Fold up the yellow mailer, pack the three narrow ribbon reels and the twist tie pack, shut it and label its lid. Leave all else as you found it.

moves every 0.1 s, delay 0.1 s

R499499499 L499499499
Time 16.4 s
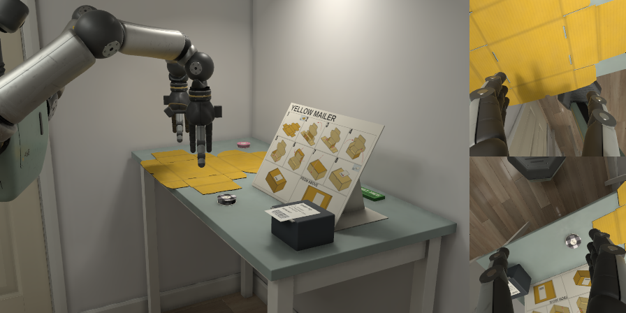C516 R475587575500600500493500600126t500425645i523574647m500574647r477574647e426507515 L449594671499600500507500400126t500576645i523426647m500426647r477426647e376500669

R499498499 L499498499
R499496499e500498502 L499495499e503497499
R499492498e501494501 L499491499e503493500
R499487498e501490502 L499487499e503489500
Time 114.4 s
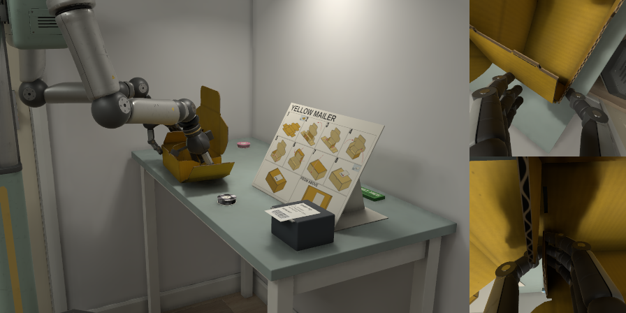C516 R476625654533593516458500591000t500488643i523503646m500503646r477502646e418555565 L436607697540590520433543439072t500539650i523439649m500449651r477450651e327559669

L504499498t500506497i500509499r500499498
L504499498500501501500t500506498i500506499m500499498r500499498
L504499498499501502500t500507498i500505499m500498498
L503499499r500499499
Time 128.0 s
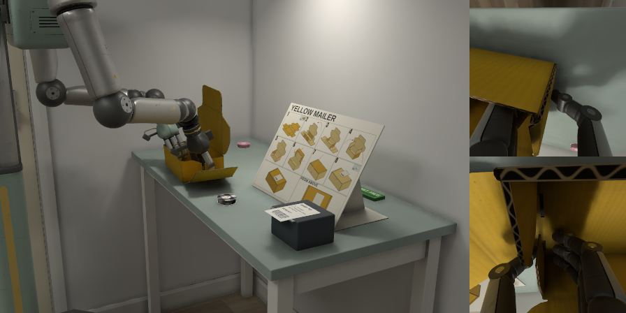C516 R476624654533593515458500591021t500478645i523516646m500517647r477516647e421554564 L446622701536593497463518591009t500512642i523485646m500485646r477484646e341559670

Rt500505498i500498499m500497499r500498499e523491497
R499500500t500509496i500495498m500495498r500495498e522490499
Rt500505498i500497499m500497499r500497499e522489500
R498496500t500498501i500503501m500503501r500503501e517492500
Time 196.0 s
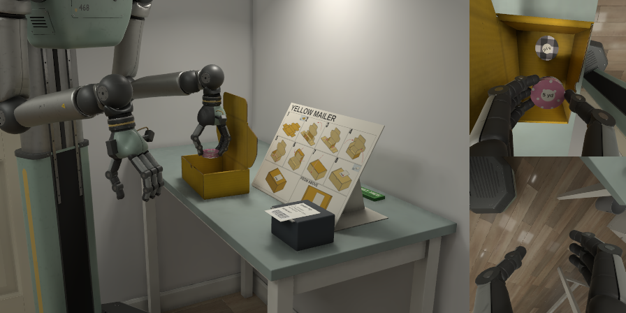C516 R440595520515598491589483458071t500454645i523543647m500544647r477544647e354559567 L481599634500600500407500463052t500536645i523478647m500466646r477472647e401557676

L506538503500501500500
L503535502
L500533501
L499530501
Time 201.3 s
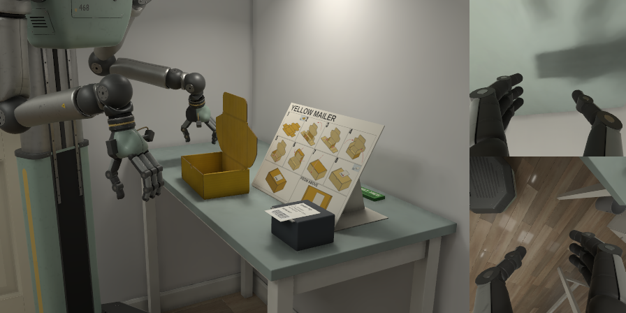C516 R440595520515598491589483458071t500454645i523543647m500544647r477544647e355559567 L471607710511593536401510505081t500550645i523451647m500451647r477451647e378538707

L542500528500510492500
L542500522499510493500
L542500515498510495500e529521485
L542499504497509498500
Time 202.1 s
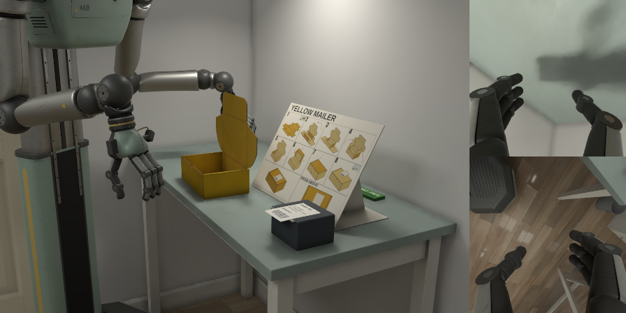C516 R440595520515598491589483458071t500454645i523543647m500544647r477544647e354559567 L509606717527593524407519531081t500550645i523451647m500451647r477451647e409556689

L544496472495507507500
L544496471495507507500
L543497472495507507500
L543497472495507507500
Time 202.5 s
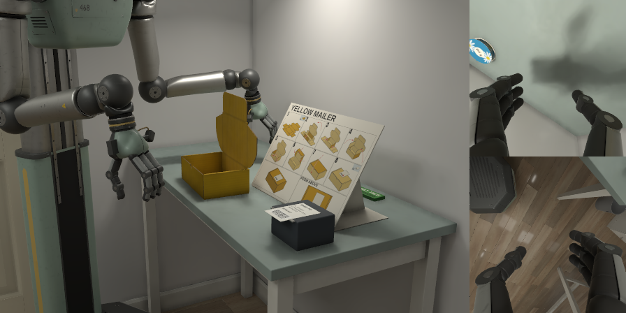C516 R440595520515598491589483458071t500454645i523543647m500544647r477544647e354559567 L529605705519597515409512540081t500550645i523451647m500451647r477451647e434557682

L544496472495507507500
L543496472495507507500
L544496471495507507500
L544496471495508507500
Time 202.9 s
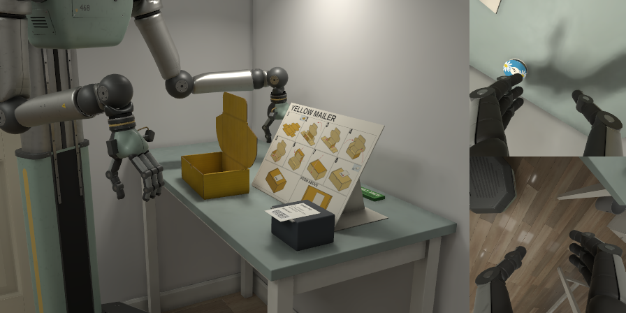C516 R440595520515598491589483458071t500454645i523543647m500544647r477544647e354559567 L545604694510599508412505547081t500550645i523451647m500451647r477451647e452552679

L543496472495507507500
L533497479496505505500
L515498490
L500499497499501500500
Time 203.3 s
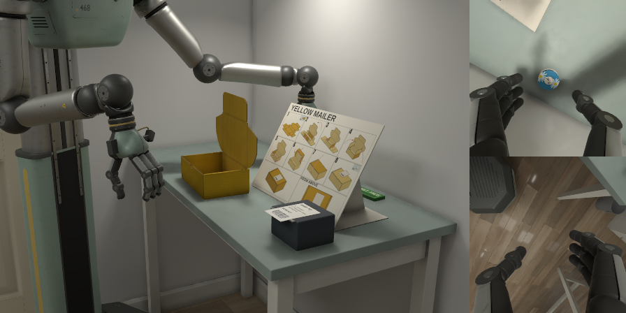C516 R441596520515598491589483458071t500454645i523543647m500544647r477544647e354559567 L564603682500600501417499556081t500550645i523451647m500451647r477451647e476537679

hold
hold
hold
hold
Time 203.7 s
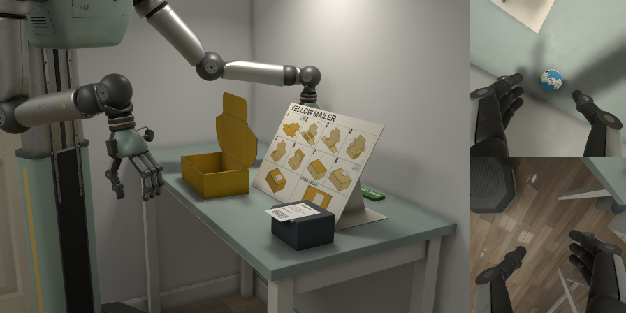C516 R440595520515598491589483458071t500454645i523543647m500544647r477544647e354559567 L564603682500600500417500556081t500550645i523451647m500451647r477451647e476537678

L499499499
hold
L498498499
hold
hold
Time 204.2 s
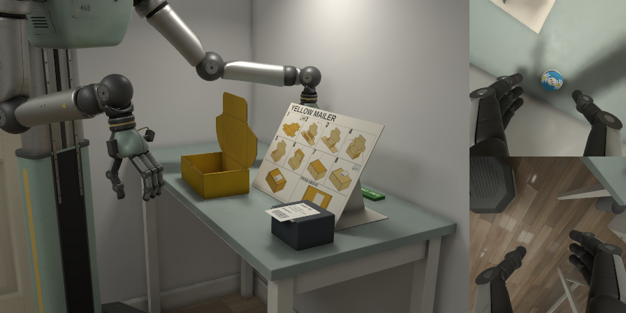C516 R440595520515598491589483458071t500454645i523543647m500544647r477544647e354559567 L564603682500600500417500556081t500550645i523451647m500451647r477451647e476538678

L498511505t500499500i500501500m500501500r500502500
L498523510
L497528510
L498526507
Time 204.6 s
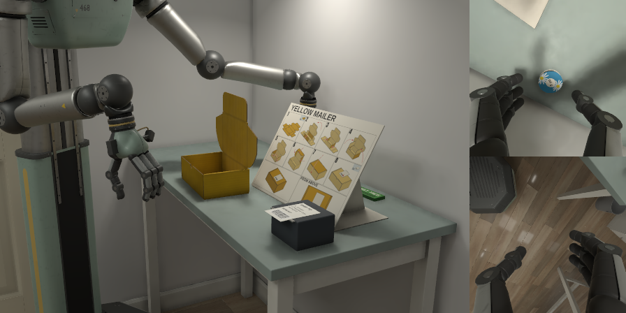C516 R440595520515598491589483458071t500454645i523543647m500544647r477544647e354559567 L564612685500600500418500557080t500549645i523452647m500452647r477452647e477536681

L498524504
L497522501t500499500i500502500m500502500r500501500
L498515500t500498500i500501500
L498509500t500494500i500503500m500503500r500503500
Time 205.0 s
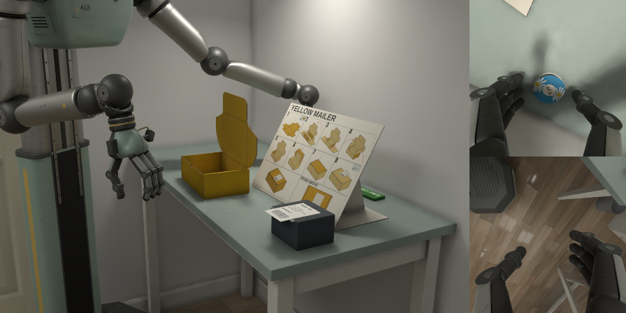C516 R440595520515598491589483458071t500454645i523543647m500544647r477544647e354559567 L564621686499600500417500557079t500549645i523453647m500453646r477453647e479533683

L498507499t500498500
L498505499t500499500r500501500
L499502499t500495500i500504500m500504500r500503500
Lt500502500i500501500m500501500r500500499
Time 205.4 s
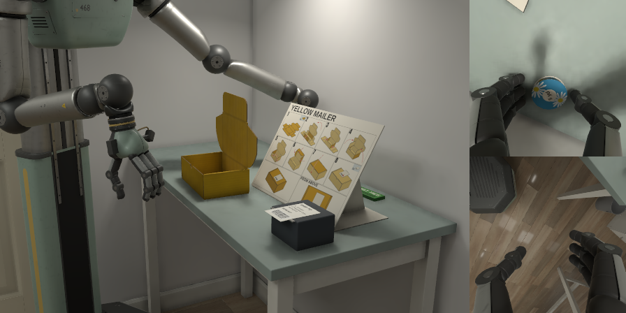C516 R440595520515598491589483458071t500454645i523543647m500544647r477544647e354559567 L564624686500600500418500557074t500546645i523455647m500455646r477455647e481532682

Lt500496500i500503500m500503500r500503500
Lt500499500r500502500
Lt500495500i500505500m500505500r500505500
Lt500495500i500505500m500505500r500505500
Lt500495500i500505500m500505500r500505500
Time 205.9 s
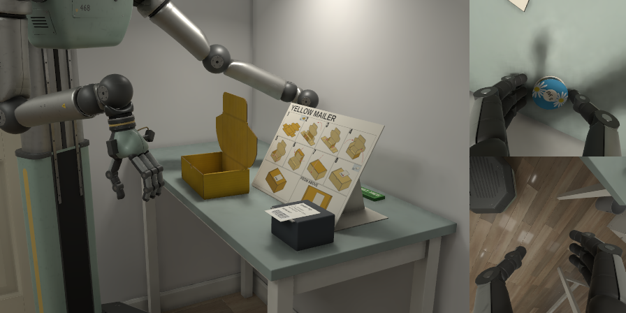C516 R440595520515598491589483458071t500454645i523543647m500544647r477544647e354559567 L564624686500600500418500557064t500542645i523460647m500460646r477458646e481532682

Lt500495500i500505500m500505500r500505500
Lt500495500i500505500m500505500r500505500
Lt500495500i500505500m500505500r500505500
Lt500495500i500505500m500505500r500505500
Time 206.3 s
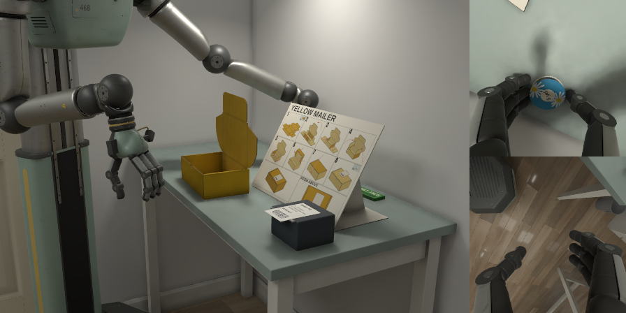C516 R440595520515598491589483458071t500454645i523543647m500544647r477544647e354559567 L564624686500600500418500557056t500538645i523465647m500464647r477462646e481532682

Lt500501500i500505500m500500501r500505500
Lt500501500i500505500m500499500r500505500
Li500505500m500500499r500505500
Li500505500m500501500r500505500
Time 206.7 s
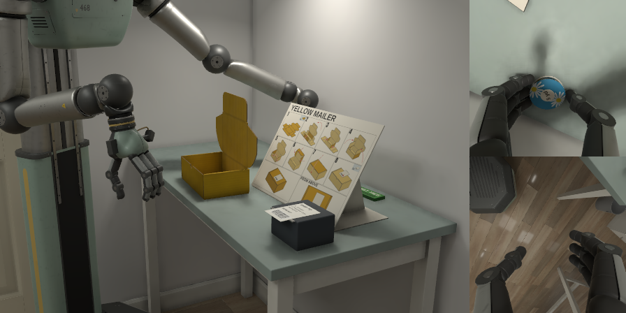C516 R440595520515598491589483458071t500454645i523543647m500544647r477544647e354559567 L564624686500600500418500557056t500538645i523471647m500464646r477467646e481532682

Li500505500m500501500
L498499500i500505500r500505500
Li500502500
Li500500499r500504500
Lr500504500
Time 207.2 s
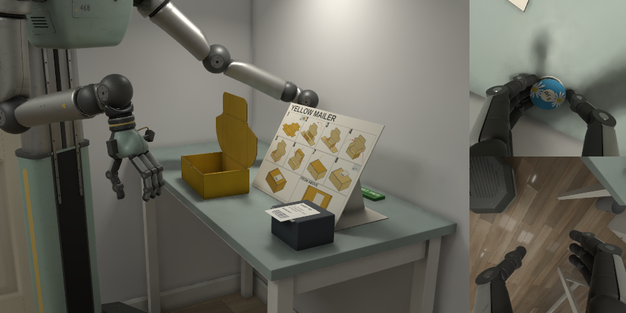C516 R440595520515598491589483458071t500454645i523543647m500544647r477544647e354559567 L564625686500600500418500557056t500538645i523475647m500464646r477471646e481532682

Lt500497499i500502499m500501500r500501500
Lt500493499i500505500m500503500r500502500
Lt500489498i500507499m500505499r500504499
Lt500489498m500506499r500505499
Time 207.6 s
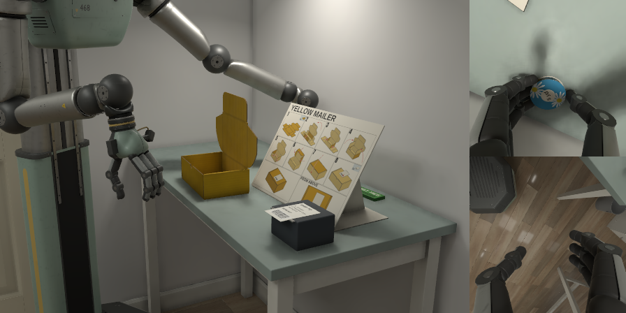C516 R440595520515598491589483458071t500454645i523543647m500544647r477544647e354559567 L564624686500600500418500557055t500537645i523475647m500465646r477472646e481532682

Lt500489498i500507498m500506499r500506499
Lr500506499
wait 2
L498481499
L495465500500499500500
L485466506501498498500
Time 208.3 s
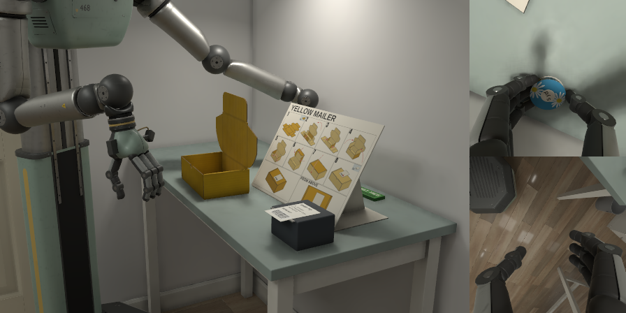C516 R440596520515598491589483458071t500454645i523543647m500544647r477544647e354559567 L564622686500600500418500557053t500536645i523476646m500466646r477473646e480533683

L472477512502496496500
L461488518502494495500
L454494522503493494500
L451497523503493494500
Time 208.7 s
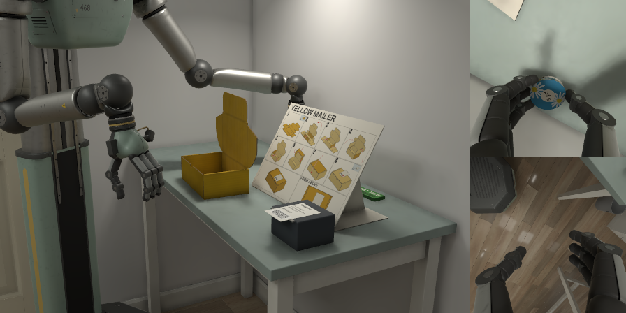C516 R440595520515598491589483458071t500454645i523543647m500544647r477544647e354559567 L551612692506600503414504551053t500536645i523476646m500466646r477473646e457549682

L451497523503492494500
L451497523504492494500
L451498523504493494500
L450498523504493494500
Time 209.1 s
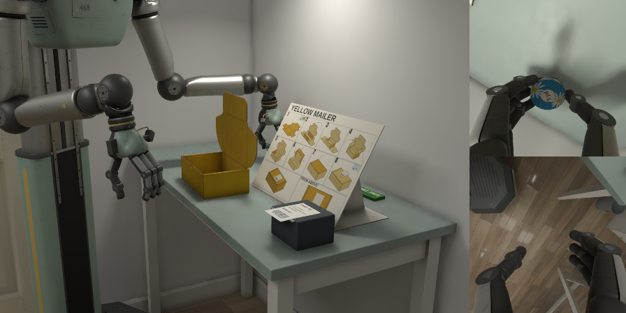C516 R440595520515598491589483458071t500454645i523543647m500544647r477544647e354559567 L531611702515598509410510541053t500536645i523476646m500466646r477473646e433557681

L450497523503492494500
L451497522503492494500
L452497521504493494500
L452498520504492495500
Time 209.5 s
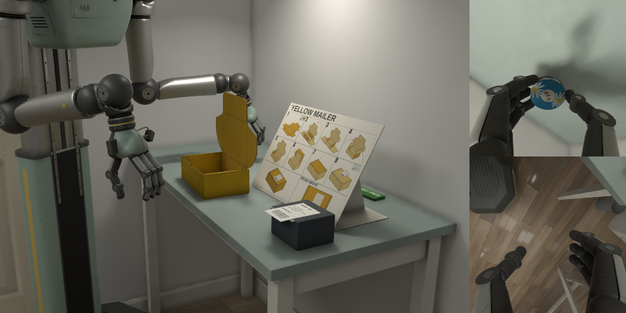C516 R440595520515598491589483458071t500454645i523543647m500544647r477544647e354559567 L513610711522596514407517533053t500536645i523476646m500466646r477473646e416558680

L452498517503491496500
L453498509503490497500
L455498499503490499500
L456498490503488502500
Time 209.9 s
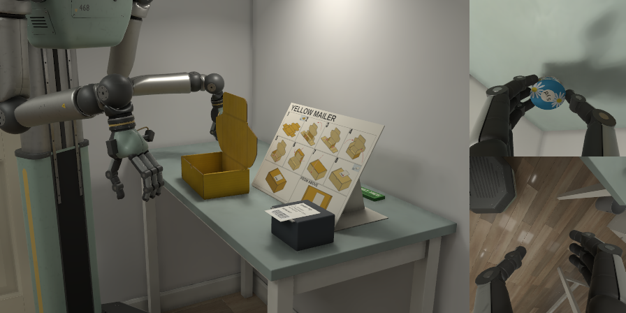C516 R440595520515598491589483458071t500454645i523543647m500544647r477544647e354559567 L493610718526594522405522521053t500536645i523476646m500466646r477473646e393554682

L457498482503486503500
L459499475503485504500
L462499471502485505500
L469498467500486505500
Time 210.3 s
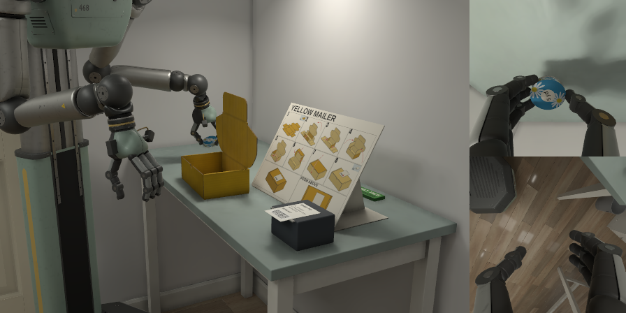C516 R440595520515598491589483458071t500454645i523543647m500544647r477544647e355559567 L472609710516594530401517500053t500536645i523476646m500466646r477473646e373538702

L477495463499487504500
L487492461498489503500
L496489458496491502500e509510494
L506486456494492500500e511518482
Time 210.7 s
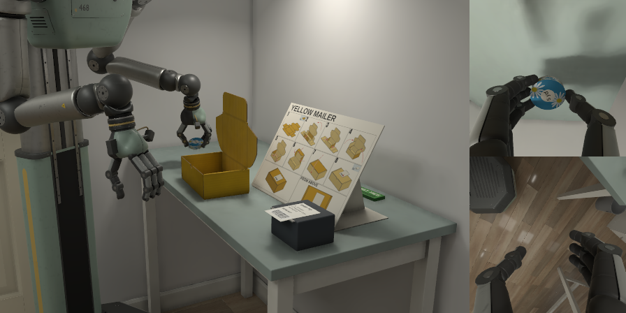C516 R440595520515598491589483458071t500454645i523543647m500544647r477544647e355559567 L463607696506595531402512483053t500536645i523476646m500466646r477473646e376535710

L512483454494493499500e516520480
L515483454494494498500e520521481
L517484453493494498500e521521478
L517488453491495500500e520522469
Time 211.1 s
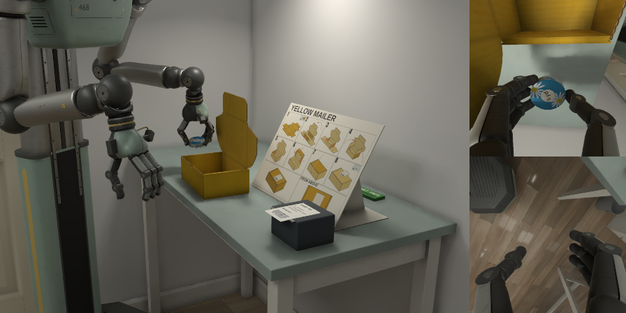C516 R440595520515598491589483458071t500454645i523543647m500544647r477544647e354559567 L467601677504597523405511472053t500536645i523476646m500466646r477473646e382543703

L516494454489496501500
L516499452487497502500
L515502455487498503500
L509501472491499502500
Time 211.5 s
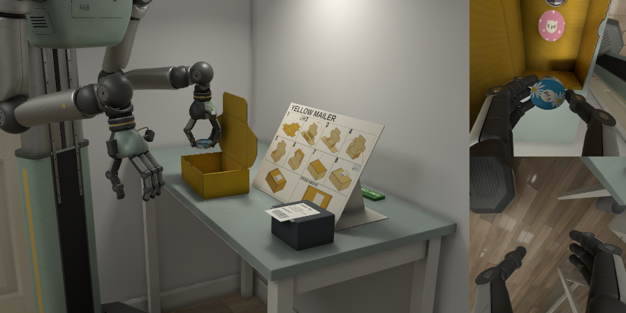C516 R440595520515598491589483458071t500454645i523543647m500544647r477544647e354559567 L474598656502600508407504465053t500536645i523476646m500466646r477473646e390552687

hold
hold
L498500502
L499503501
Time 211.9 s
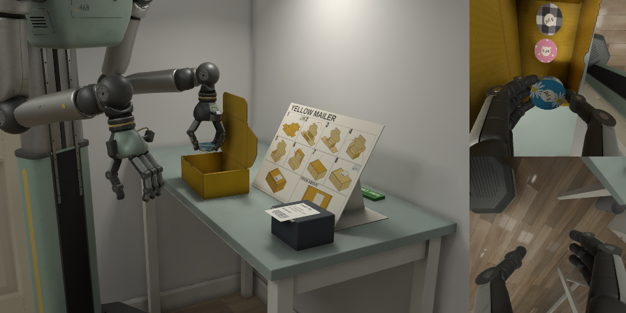C516 R440595520515598491589483458071t500454645i523543647m500544647r477544647e354559567 L476598649500600500407500464053t500536645i523476646m500466646r477473646e391554678

L501517501
L503532502
L502537502
L500536501
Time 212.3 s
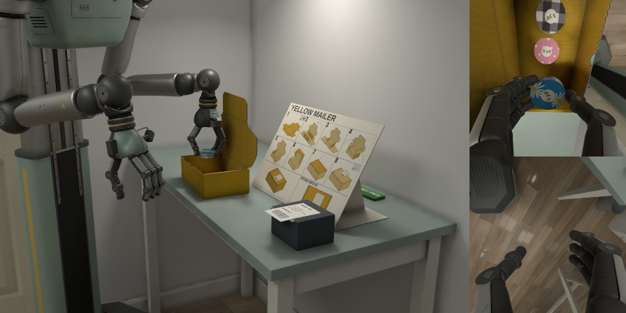C516 R440596519515598491589483458071t500454645i523543647m500544647r477544647e354559567 L477608649499600500407499464053t500536645i523476646m500466646r477473646e391554678

L499533501
L499529501500500499500
L499521501
L499513500t500492499i500506499m500504500r500504499
